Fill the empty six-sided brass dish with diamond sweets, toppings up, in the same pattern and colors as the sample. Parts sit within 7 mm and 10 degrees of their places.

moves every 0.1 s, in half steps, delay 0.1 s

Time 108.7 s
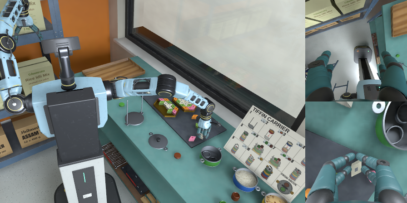C538 R594761506512599493448500415000t519491629i519506627m481519631r481482631e526666490 L333662580500600500593500536112t519566631i519434631m481434631r481566631e335640510

R475462519500520500500
R456474542500518500500
R436484562500516500500
R422488579500516500500
R414488588502516500500m500486495
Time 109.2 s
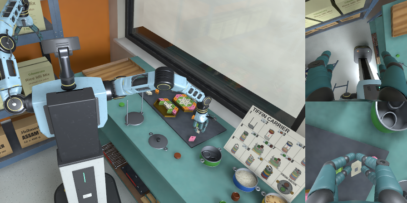C538 R587756513511599491438500422000t519491628i519506627m481519631r481482631e523658493 L333662580500600500593500536112t519566631i519434631m481434631r481566631e335640510

R411488589502516500500
R411490589502516502500
R411494591502516502500e481466549
R409496591502516502500e481470549
R409498591502516502500e483474552
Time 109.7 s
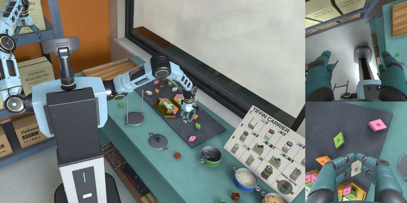C538 R570754532511599490429500429000t519491628i519506627m481519631r481482631e518648503 L333662580500600500593500536112t519566631i519434631m481434631r481566631e335640510

R411498591502518502500e484478556
R411500591502518502500e483482560
R411502591502516502500e485488560
R411504589502516502500e485492560
R422504575502514502500e489496551
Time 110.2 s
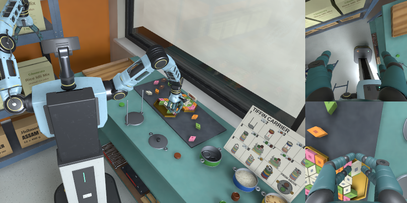C538 R552754551509599489421500438000t519491628i519506627m481519631r481482631e514643515 L333662580500600500593500536112t519566631i519434631m481434631r481566631e335640510

R440502559502512500500e491498541
R462500535
hold
R493498505
hold
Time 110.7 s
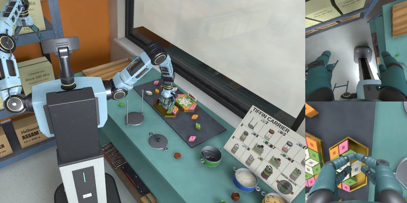C538 R542754560508599489418500443000t519491628i519506627m481519631r481482631e512642523 L333662580500600500593500536112t519566631i519434631m481434631r481566631e335640510

hold
hold
R500508498
R500518498
R500524498
R500522498
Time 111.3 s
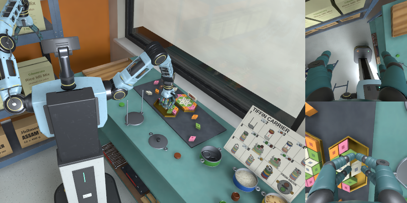C538 R542756561508599489418500443000t519491628i519506627m481519631r481482631e513642524 L333662580500600500593500536112t519566631i519434631m481434631r481566631e335640510

R502516498500500500500
R504510499
R509504498
R509500498
R508498500
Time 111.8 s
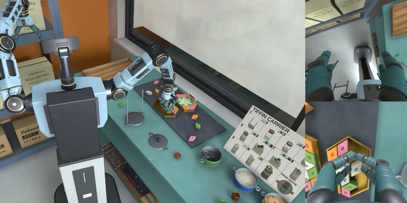C538 R543759561508599489418500443000t519491628i519506627m481519631r481482631e514645526 L333662580500600500593500536112t519566631i519434631m481434631r481566631e334640510

R508498500
hold
R504500499
Rt500496501i500504502m500491497r500509497
Rt500490502i500512503m500499499r500501499
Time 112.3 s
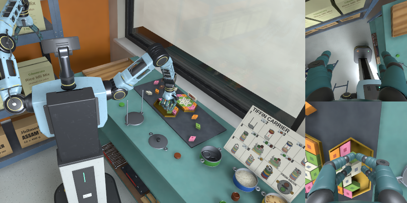C538 R545759561508599489418500443000t519491628i519506627m481519631r481482631e515645526 L333662580500600500593500536112t519566631i519434631m481434631r481566631e335640510

Rt500486502i500517504m500504500r500495500
Rt500489502i500515503m500505500r500495500
Rm500505500r500495500
Rm500503500r500497500
Rt500499500m500501500r500499500
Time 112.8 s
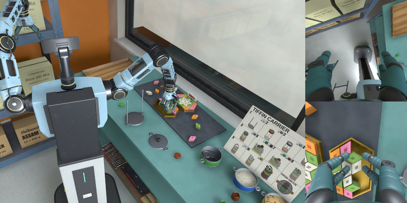C538 R545759561508599489418500443029t519477631i519522631m481523631r481477631e515645526 L333662580500600500593500536112t519566631i519434631m481434631r481566631e335640510

R498498498
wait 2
R499486494500510500500
R501478488500520500500
R508476471498528500500
R519482451496532499500
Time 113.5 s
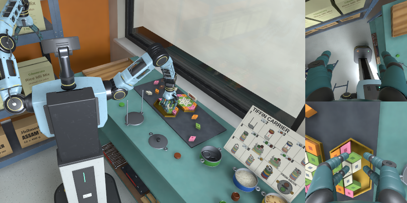C538 R545758561507599489415500447032t519476631i519524631m481525631r481475631e515644525 L333662580500600500593500536112t519566631i519434631m481434631r481566631e335640510

R531486431495536497500
R540488417493540496500
R544488409491542496500
R547490406490544498500
R545492407490544498500
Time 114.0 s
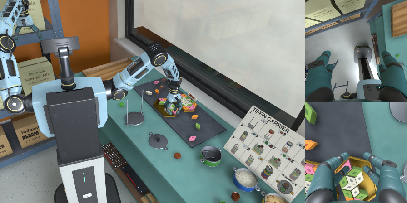C538 R551755548505598483405500470032t519476631i519524631m481525631r481475631e513642521 L333662580500600500593500536112t519566631i519434631m481434631r481566631e335640510

R547492408490544498500
R547494408490544498500
R547496408490546500500
R547498408490546500500
R547498408490546500500e524526483
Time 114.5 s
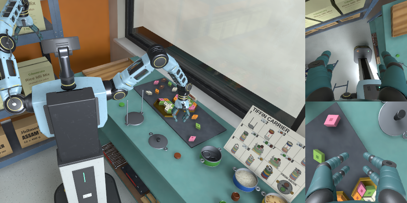C538 R560754529499597476400500501032t519476631i519524631m481525631r481475631e515644518 L333662580500600500593500536112t519566631i519434631m481434631r481566631e335640510

R547500408490544500500
R546502410491544502500
R546502410491544502500
R545502414491542502500
R539502424491536502500
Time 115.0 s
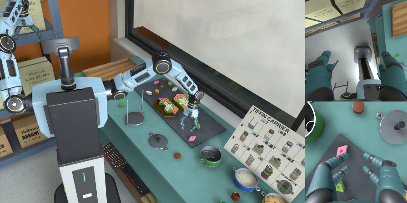C538 R570754511489595472406499533032t519476631i519524631m481525631r481475631e521650514 L333662580500600500593500536112t519566631i519434631m481434631r481566631e335640510

R532502439494528501500
R518502463496518501500
R508500481
hold
hold
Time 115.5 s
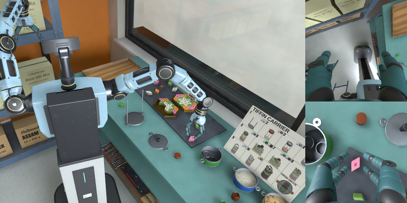C538 R576755499482594471414499551032t519476631i519524631m481525631r481475631e525656513 L333662580500600500593500536112t519566631i519434631m481434631r481566631e335640510

hold
hold
R501516496
R499530496
R499538496
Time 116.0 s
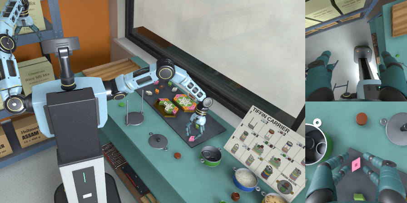C538 R576756499482594471414500551032t519476631i519524631m481525631r481475631e525656513 L333662580500600500593500536112t519566631i519434631m481434631r481566631e335640510

R499534496
R498524498
R498516498t500506500i500494500m500494500r500506500
R498510498t500502500i500498500m500498500r500502500
Rt500505499i500492498m500493498r500507498
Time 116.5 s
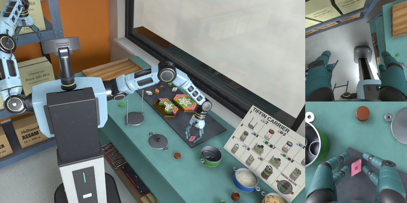C538 R576762499482594471414499551027t519479631i519522631m481522631r481478631e527660513 L333662580500600500593500536112t519566631i519434631m481434631r481566631e335640510

R500504498t500505500i500495500m500495500r500505500
hold
Rt500504501i500497501m500502501r500499501
Rt500501500i500499500m500498500r500502500
Rt500503499i500495498m500493498r500507498
R498496498t500506497i500491496m500487496r500512496
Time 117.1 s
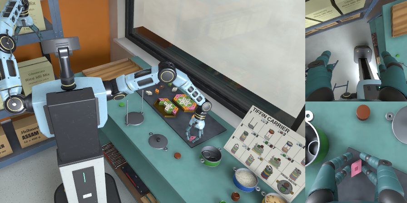C538 R576762499482594471414500551015t519485631i519516631m481521632r481480632e528661514 L333662580500600500593500536112t519566631i519434631m481434631r481566631e335640510

R498490498t500507497i500489496m500486495r500514495
R498480498500498500500i500492497
R498466500500490500500t500502499
R495456505500480500500
R482462525500474500500i500499499
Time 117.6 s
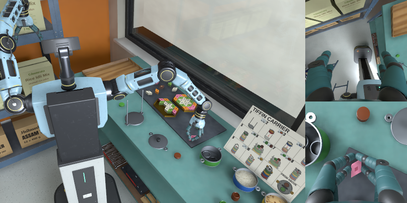C538 R576760499483594470413500549000t519491628i519506627m481519631r481481631e527659513 L333662580500600500593500536112t519566631i519434631m481434631r481566631e335640510

R469474549500472500500
R453484576500468500500e471458522
R443488594500464500500
R437490603500462500500
R436490607502460500500
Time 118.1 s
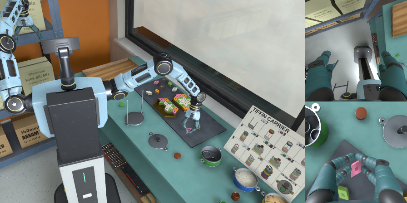C538 R570755510490594467405500530000t519491628i519506627m481519631r481481631e521650517 L333662580500600500593500536112t519566631i519434631m481434631r481566631e335640510

R436492607502460500500
R436492607502460502500
R434494606502460502500
R436494607502460502500
R436496607502460500500
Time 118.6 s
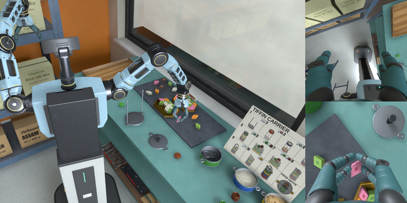C538 R557753532500594465400500502000t519491628i519506627m481519631r481481631e514644525 L333662580500600500593500536112t519566631i519434631m481434631r481566631e335640510

R436496607502460500500e483496533
R436498607502462500500
R436498607502462502500
R436500607502462502500e502514527
R436500607502460500500e511520525
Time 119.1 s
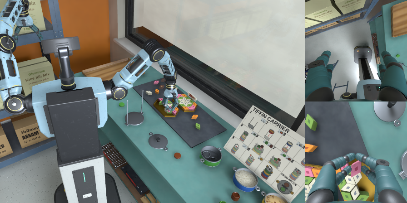C538 R545753554509594467403500474000t519491628i519506627m481519631r481481631e510643533 L333662580500600500593500536112t519566631i519434631m481434631r481566631e335640510

R436502607502460500500e522530521
R438502605502462500500e518534529
R446502591502468500500
R458500571502474500500
R473500541
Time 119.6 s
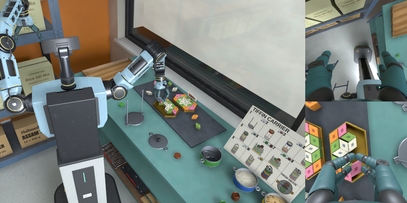C538 R532753576518594470414500449000t519491628i519506627m481519631r481481631e512648539 L333662580500600500593500536112t519566631i519434631m481434631r481566631e335640510

hold
hold
hold
R500498498
hold
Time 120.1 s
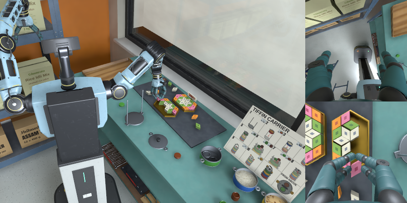C538 R529753582519594472417500444000t519491628i519506627m481519631r481481631e512650541 L333662580500600500593500536112t519566631i519434631m481434631r481566631e335640510

R498504498
R498512498
R498520498
R498522498
R500518498
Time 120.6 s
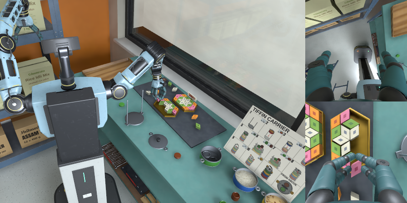C538 R529756582519594472417500444000t519491628i519506627m481519631r481481631e512650542 L333662580500600500593500536112t519566631i519434631m481434631r481566631e335640510

R503512497
R505506497
R507502495
R507500495
hold
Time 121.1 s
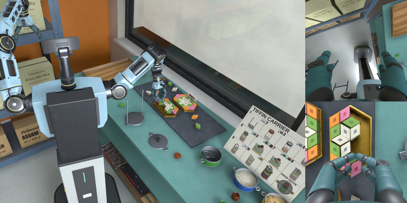C538 R530758582519594472417500444000t519491628i519506627m481519631r481481631e513652543 L333662580500600500593500536112t519566631i519434631m481434631r481566631e335640510

Rt500499500i500501500m500489496r500511496
Rt500493501i500508502m500495498r500505498
Rt500487503i500515504m500502500r500497500
Rt500486503i500516504m500505500r500495500
Rm500505500r500495500
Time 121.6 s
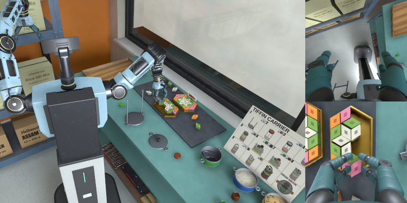C538 R531758581519594472417500444016t519482630i519515629m481520631r481480631e513652543 L333662580500600500593500536112t519566631i519434631m481434631r481566631e335640510

hold
Rt500499500i500503500
hold
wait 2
R502488500500492500500m500499500
R507478506500482500500
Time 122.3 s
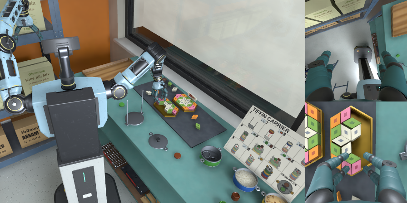C538 R531758581519594472417500444032t519476631i519524631m481525631r481475631e513652543 L333662580500600500593500536112t519566631i519434631m481434631r481566631e335640510

R517476518500472500500
R528480533500468500500
R538486549500462500500
R548490562500458500500
R553490569502454498500
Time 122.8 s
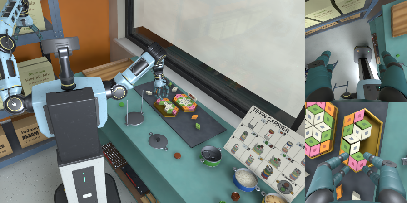C538 R535755586524594475429499430032t519476631i519524631m481524631r481475631e514653542 L333662580500600500593500536112t519566631i519434631m481434631r481566631e335640510

R553490569502454498500
R553492569502452498500
R552494571502452498500
R554496573502452498500
R554496573502452498500
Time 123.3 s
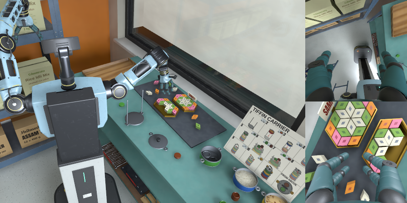C538 R545753601530594484455499411032t519476631i519524631m481524631r481475631e517660546 L333662580500600500593500536112t519566631i519434631m481434631r481566631e335640510

R554498573502452498500
R552500573502452498500
R552502571502452498500
R551504568502454498500
R545504557502460498500
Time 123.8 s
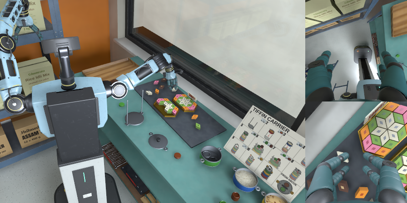C538 R556753617533594495487499401032t519476631i519524631m481524631r481475631e519672551 L333662580500600500593500536112t519566631i519434631m481434631r481566631e335640510

R535504544502468498500
R521502527
R509498514
R501498504502496498500
hold
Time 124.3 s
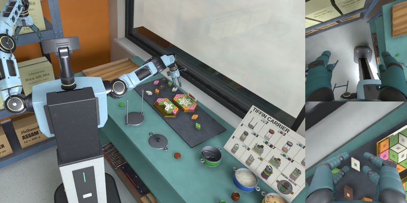C538 R563755626534594502507499400032t519476631i519524631m481524631r481475631e516679557 L333662580500600500593500536112t519566631i519434631m481434631r481566631e334640510

hold
hold
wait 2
R499494496
hold
hold
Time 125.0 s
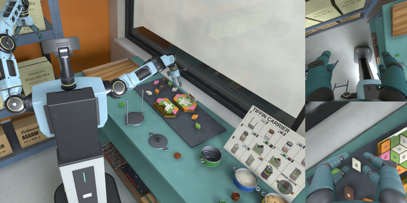C538 R563754626534594503508500400032t519476631i519524631m481524631r481475631e516679557 L333662580500600500593500536112t519566631i519434631m481434631r481566631e335640510

hold
R497498495
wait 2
R499514496500498500500
R501528496
R501538496
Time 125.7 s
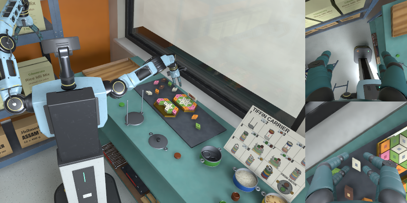C538 R563755626534594503508500400032t519476631i519524631m481524631r481475631e516679557 L333662580500600500593500536112t519566631i519434631m481434631r481566631e335640510

R500534498
R498524498
R498514498t500507500i500494500m500494500r500506500
R497508495t500503500i500498500m500498500r500502500
Rt500505498i500493498m500493498r500508498
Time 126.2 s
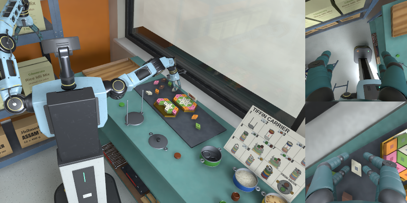C538 R564761626534594503509500400029t519477631i519523631m481523631r481476631e515682559 L333662580500600500593500536112t519566631i519434631m481434631r481566631e335640510

R498502498t500506500i500495500m500495500r500505500
Rt500505500
R498498498i500497501m500501501r500499501
Rt500502500i500496501m500501500r500499500
Rt500502499i500498499m500495498r500505498
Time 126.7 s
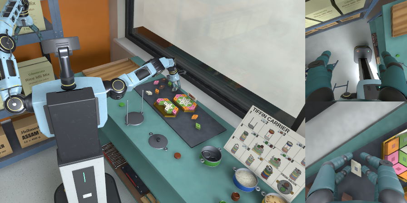C538 R563762626534594503509500400014t519485631i519516631m481520632r481480632e515683559 L333662580500600500593500536112t519566631i519434631m481434631r481566631e335640510

R499496496t500505498i500493497m500489496r500511496
R499488496t500507497i500490495m500485495r500516495
R497478495
R495464493502508500500
R493456486500518500500i500498499r500514495
R486460468500528500500
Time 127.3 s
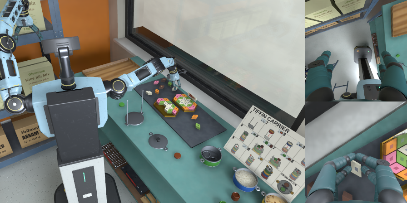C538 R563760626534594503508500400000t519492628i519506627m481519631r481482631e516681558 L333662580500600500593500536112t519566631i519434631m481434631r481566631e335640510

R478470450500532500500
R466480429500538500500
R459486413500542500500
R455488406498546500500
R454488402498548500500
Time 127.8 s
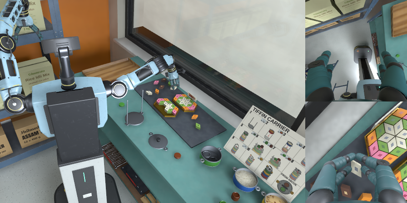C538 R559754617534594496486501401000t519492628i519506627m481519631r481482631e520673551 L333662580500600500593500536112t519566631i519434631m481434631r481566631e335640510

R452490400498550502500
R452492400498550502500
R454494400498550502500
R454496402498550502500
R454498402498548502500
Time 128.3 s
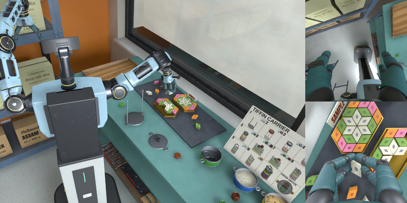C538 R550753598531594485454501411000t519492628i519506627m481519631r481482631e519660542 L333662580500600500593500536112t519566631i519434631m481434631r481566631e335640510

R451500404498548502500
R451500404498548502500
R450502407498548502500
R458502419498542502500
R467502436498534502500
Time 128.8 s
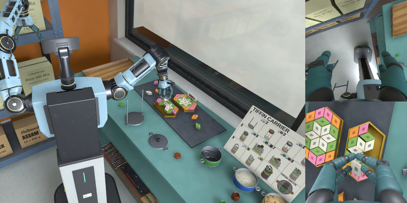C538 R540753578524594476427501431000t519492628i519506627m481519631r481482631e516650535 L333662580500600500593500536112t519566631i519434631m481434631r481566631e335640510

R478500458
hold
R496500491500504502500
hold
hold
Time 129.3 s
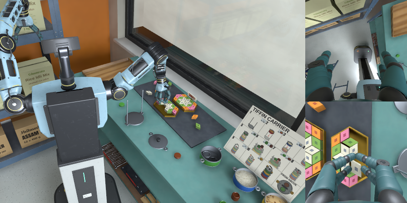C538 R536753570520594472418500443000t519492628i519506627m481519631r481482631e514647533 L333662580500600500593500536112t519566631i519434631m481434631r481566631e335640510

R498498498
R498502498
R498512498
R498522498
R498524498
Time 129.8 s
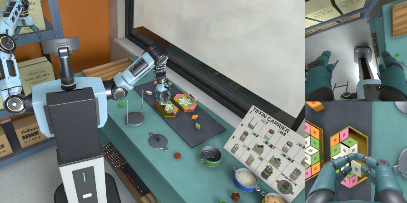C538 R536754570519594472418500443000t519492628i519506627m481519631r481482631e514647533 L333662580500600500593500536112t519566631i519434631m481434631r481566631e335640510

R500520498
R504512501
R505506503
R507502504
R507500504
